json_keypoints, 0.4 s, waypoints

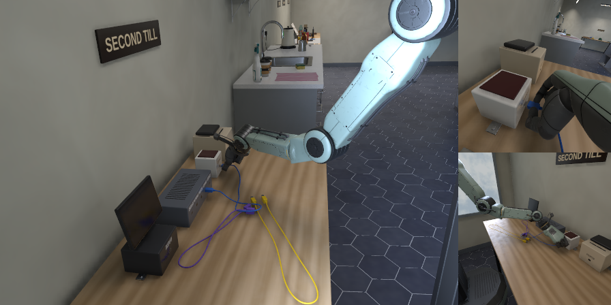R 672 -439 30, 44 -4 -90, 6 -100 7, 3, tips 24 40 129, 24 71 131, 8 54 74, -14 52 66. Base. Camera 229 865 668, 29 -88 -38, -96 -29 -5
{"arm": {"points": [618.8, -434.1, 137.5, 671.3, -427.4, 29.2, 672.6, -450.5, 30.9], "thumb": [24.2, 40.4, 128.9], "index": [24.0, 71.3, 130.8], "middle": [7.9, 54.3, 74.5], "ring": [-13.7, 52.4, 65.9]}, "base": [0.0, 0.0, 0.000]}

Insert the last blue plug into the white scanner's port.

{"arm": {"points": [624.3, -435.4, 135.3, 677.2, -429.3, 27.3, 678.0, -449.3, 28.4], "thumb": [25.3, 54.4, 121.6], "index": [27.0, 57.3, 122.6], "middle": [7.9, 54.3, 75.5], "ring": [-13.6, 52.4, 67.0]}, "base": [-0.2, 0.0, -0.001]}
